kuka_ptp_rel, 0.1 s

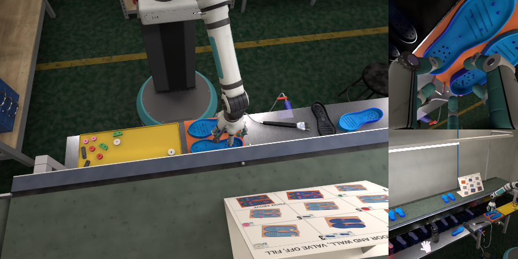R joints -16 52 87 5 43 -160, 623 180 107, -4 5 -100, -99 13 5, 67, tips 0 -42 147, 38 -13 146, 25 34 147, -24 33 146, -38 -13 146. Torso joints 764. Base. Camera 1037 -18 1035, -43 6 -90, 15 99 0

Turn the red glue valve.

PTP_REL {A1 -1.36, A2 -0.13, A3 0.30, A4 2.55, A5 0.69, A6 1.89}
GRIP(62.5)
SET_thumb({thumb_x 0.0, thumb_y -2.3, thumb_z 1.2})
SET_index({index_x 6.9, index_y -1.8, index_z 1.0})
SET_middle({middle_x 2.4, middle_y 2.3, middle_z 1.0})
SET_ring({ring_x -3.8, ring_y 5.8, ring_z 1.0})
SET_little({little_x -6.9, little_y -2.8, little_z 1.0})
